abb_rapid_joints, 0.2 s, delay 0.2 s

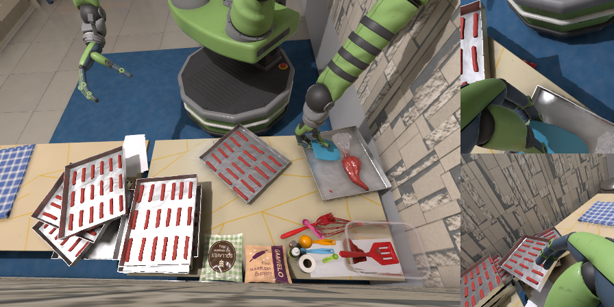R joints -8 41 -3 128 -37 -38 61, 569 14 588, 0 81 -59, 100 -4 -6, 118, tips 15 -28 141, 23 110 144, 6 110 144. L joints 109 43 46 130 80 -35 131, 162 619 387, -25 57 -79, -31 72 62, 28, tips 15 -18 147, 23 -62 144, 6 -61 143. Torso joints 146. Camera 648 750 1117, -28 -41 -87, -72 69 -9
T_ROB_R: MoveAbsJ [-8.0,41.3,-3.2,127.5,-37.1,-38.2,61.3], vmax, fine, tool0;
T_ROB_R: g_MoveTo 118.1;
T_ROB_R: Set_thumb [15.1,-27.7,140.8];
T_ROB_R: Set_index [23.2,110.2,143.8];
T_ROB_R: Set_middle [6.2,110.4,143.8];
T_ROB_L: MoveAbsJ [108.6,42.5,45.7,130.0,80.2,-34.8,131.3], vmax, fine, tool0;
T_ROB_L: g_MoveTo 28.4;
T_ROB_L: Set_thumb [14.7,-17.8,146.8];
T_ROB_L: Set_index [23.2,-61.5,143.8];
T_ROB_L: Set_middle [6.3,-60.8,143.3];
Set_torso [146.5];

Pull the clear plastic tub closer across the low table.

T_ROB_L: MoveAbsJ [107.5,42.1,46.3,130.8,80.5,-35.5,132.9], vmax, fine, tool0;
T_ROB_L: g_MoveTo 34.1;
T_ROB_L: Set_thumb [14.8,-16.1,146.8];
T_ROB_L: Set_index [22.8,-66.2,143.8];
T_ROB_L: Set_middle [6.3,-65.6,143.5];
